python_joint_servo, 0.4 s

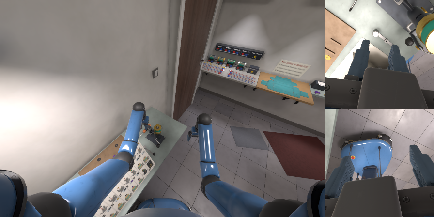R joints 1 14 101 0 -115 -1, 508 -224 233, 0 0 -100, 0 -100 0, 94. L joints -6 29 76 0 -105 0, 602 162 224, 0 -1 -100, -10 -100 1, 34. Torso joints 835. Base. Camera 111 2 962, 69 2 -72, 2 -100 0
right.servo_j([0.021, 0.245, 1.761, 0.001, -2.007, -0.020])
right.gripper.move(0.094)
left.servo_j([-0.100, 0.507, 1.329, 0.008, -1.835, 0.007])
left.gripper.move(0.034)
torso.move(0.835)
base.move(0.000, 0.000, 0.000)

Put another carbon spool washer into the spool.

right.servo_j([0.020, 0.245, 1.761, 0.000, -2.007, -0.020])
left.servo_j([0.119, 0.422, 1.336, 0.006, -1.757, 0.100])
